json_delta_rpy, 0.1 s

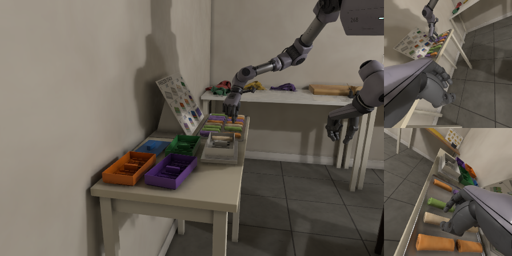R 376 -459 48, 3 4 -100, 78 63 5, 12, tips 15 27 124, 22 66 126, 5 44 74, -11 40 66, -27 38 59. L 298 141 125, 0 -4 -100, -14 99 -4, 22, tips 15 -28 124, 22 -65 126, 5 -65 125, -11 -40 66, -27 -38 59. Base. Camera 1133 867 455, -35 -89 -29, -93 37 0

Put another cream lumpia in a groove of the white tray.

{"right": {"position": {"x": -0.3, "y": -0.8, "z": -7.0}, "grip": 0.16, "thumb": {"thumb_x": 0.0, "thumb_y": -2.0, "thumb_z": 0.0}, "index": {"index_x": 0.0, "index_y": 1.0, "index_z": 0.0}}}
